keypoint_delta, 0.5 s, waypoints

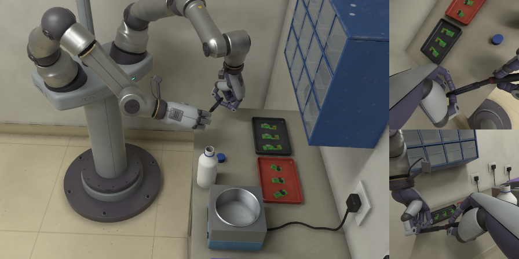R 78 854 935, 60 60 53, 76 -21 -62, 0, tips 16 37 137, 23 60 136, 5 37 99, -11 31 88. L 125 883 1037, -56 80 22, -78 -59 18, 0, tips 17 -39 113, 24 -61 113, 6 -32 79, -11 -28 71. Camera 952, 4 70 71, 100 -5 0

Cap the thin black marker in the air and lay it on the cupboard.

R512513482484480531487481535t502515495i499492496m500499500r500500500 L500500500496497501504502499t502493495i500508495m500500500r500500500
